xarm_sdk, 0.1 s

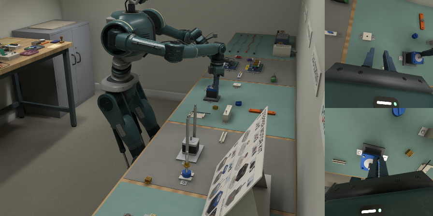R 511 -21 80, -1 0 -100, 45 -89 0, 6. L 473 198 148, 67 -6 -74, -10 -100 0, 26. Base. Camera 820 -1769 714, -30 87 -40, 94 33 0
right.set_servo_cartesian([510.8, -21.3, 79.7, 179.9, 0.4, 26.8])
right.set_gripper_position(43)
left.set_servo_cartesian([472.8, 198.3, 148.4, -179.9, -42.3, -5.6])
left.set_gripper_position(202)
base.move(0.0, 0.0, 0.0)

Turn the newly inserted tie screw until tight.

right.set_servo_cartesian([510.8, -21.3, 80.7, 179.5, -0.2, -1.9])
right.set_gripper_position(0)
left.set_servo_cartesian([472.6, 198.3, 148.4, -179.9, -42.3, -5.6])
base.move(0.1, 0.0, 0.0)
